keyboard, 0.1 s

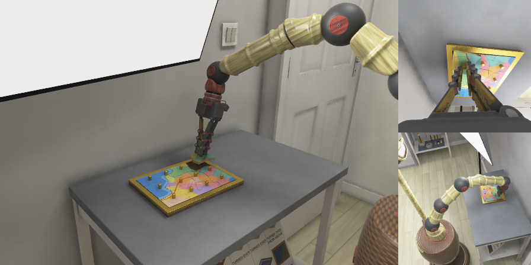R 11 453 1030, -21 95 -22, 73 0 -68, 10. Base. Camera 529, 0 35 94, 100 -1 0

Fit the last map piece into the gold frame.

> a2 f5 s1 q1 x3
